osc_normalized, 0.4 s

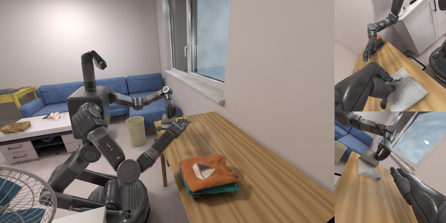R 538 -114 829, 22 38 -90, 45 78 44, 29, tips 55 104 74, 27 143 96, 4 153 102, -17 145 97, -40 123 85. L 528 131 846, -1 -11 -99, 12 99 -11, 0, tips 15 -38 125, 22 -51 126, 2 -48 126, -12 -47 121, -27 -48 110. Base. Camera 288 -955 1362, 19 90 -39, 97 -23 -7

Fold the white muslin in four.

[0.000, -0.002, 0.000, 0.000, 0.000, 0.000, 0.40, 0.000, 0.000, 0.000, 0.000, 0.000, 0.000, 0.000, 0.000, 0.000, 0.000, 0.000, 0.000, 0.000, 0.000, 0.000, 0.001, -0.158, -0.093, 0.095, -0.007, -0.073, 1.00, 0.000, 0.000, 0.000, 0.000, 0.000, 0.000, 0.000, 0.000, 0.000, 0.000, 0.000, 0.000, 0.000, 0.000, 0.000, 0.000, 0.000, 0.000]
